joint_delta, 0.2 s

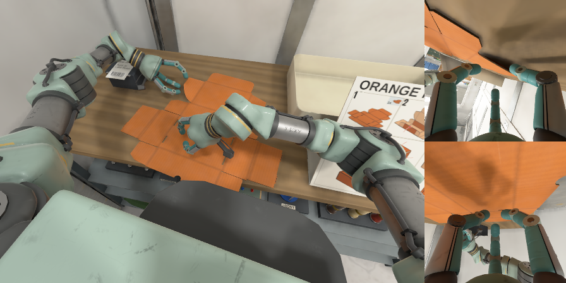R joints 67 5 -82 113 -152 82 127, 388 201 901, 17 61 -77, -74 60 31, 24, tips 0 -20 147, 18 10 147, -17 10 147. L joints 71 44 -74 35 -74 100 16, 618 335 887, 16 -81 -56, 48 56 -67, 59, tips 0 38 146, 32 -18 146, -32 -19 146. Torso joints 340. Base. Head 19 55. Camera 95 26 1363, 54 18 -83, 32 -95 0

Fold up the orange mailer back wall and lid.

R440513488558447461510499t500499500i500500500m500500500 L497492496478500518477501t500499500i501499500m499500499 B500500500
